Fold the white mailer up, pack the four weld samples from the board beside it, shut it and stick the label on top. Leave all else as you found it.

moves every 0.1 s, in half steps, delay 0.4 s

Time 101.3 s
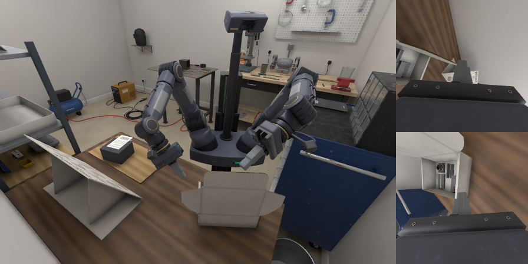C534 R491630370557578473418555485000e472553457 L533586339427550453458413473000e612554437

L502498502
R502498502
L502500502
L502510502
L504520504
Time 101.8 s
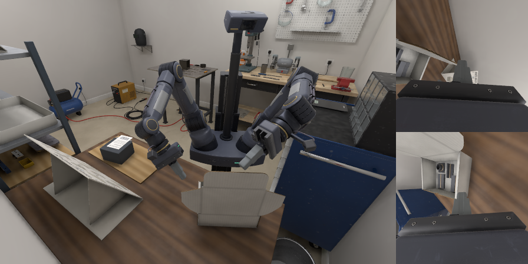C534 R491630370557578473418555485000e472553457 L533586339428550452458413472000e612554437

L504520504
L502514504
L501508510
L501506518
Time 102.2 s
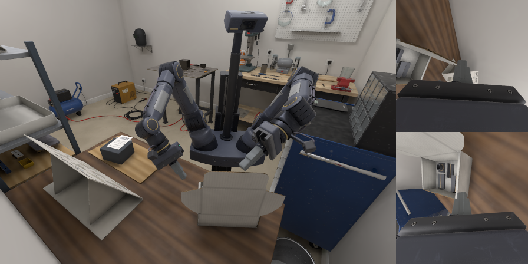C534 R491630370557578473418555485000e472553457 L534588340428550453458414472000e612554437

L501508524
L502510532
L502514536
L502520538
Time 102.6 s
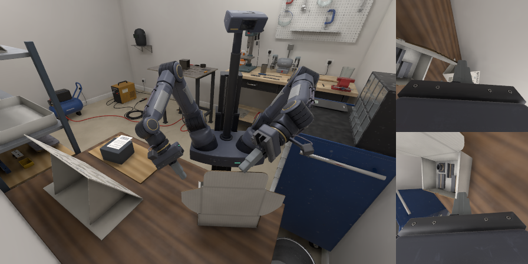C534 R491630370557578473418555485000e472553457 L534590341428550452458413473000e613554438

L502524538502502498500
L502526534
L502528528
L501532522
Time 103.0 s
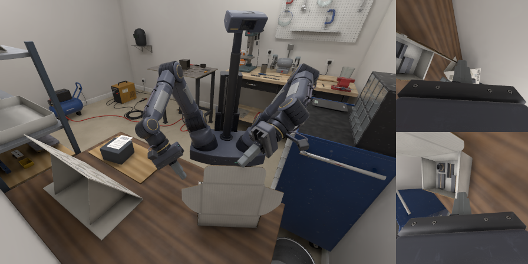C534 R491630370557578473418555485000e472553457 L534591348427549451459413473000e616552443

L501536520
L501542522
L501546520
L501538518
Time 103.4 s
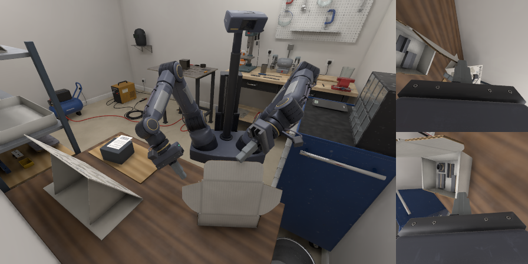C534 R491630371557578473418555485000e472553457 L534593354427548452459412474000e619551447

L501536516
L501538514
L501540510
L502540504
